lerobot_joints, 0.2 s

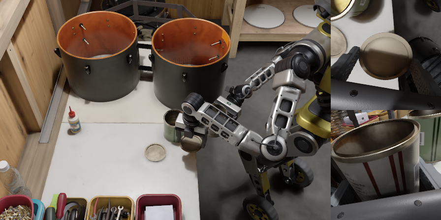R joints 35 -19 -91 65 -99 7 -46, 226 384 59, -4 98 -18, 100 4 0, 89. L joints -50 55 61 112 -107 103 -74, 208 536 103, -1 -3 -100, -91 -42 2, 85. Torso joints 360. Camera -286 1159 1164, 47 -47 -75, -70 -71 0
{"right_j1.pos": 35.1, "right_j2.pos": -19.3, "right_j3.pos": -90.8, "right_j4.pos": 64.8, "right_j5.pos": -99.5, "right_j6.pos": 6.9, "right_j7.pos": -45.8, "right_grip.pos": 81, "left_j1.pos": -50.4, "left_j2.pos": 54.7, "left_j3.pos": 61.1, "left_j4.pos": 111.8, "left_j5.pos": -107.0, "left_j6.pos": 103.3, "left_j7.pos": -74.5, "left_grip.pos": 78, "t1.pos": 360.4}

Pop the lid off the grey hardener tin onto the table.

{"right_j1.pos": 35.2, "right_j2.pos": -19.2, "right_j3.pos": -91.0, "right_j4.pos": 64.8, "right_j5.pos": -99.0, "right_j6.pos": 6.7, "right_j7.pos": -46.1, "right_grip.pos": 72, "left_j1.pos": -49.3, "left_j2.pos": 54.7, "left_j3.pos": 57.4, "left_j4.pos": 101.8, "left_j5.pos": -110.1, "left_j6.pos": 97.2, "left_j7.pos": -79.0, "left_grip.pos": 64, "t1.pos": 361.0}
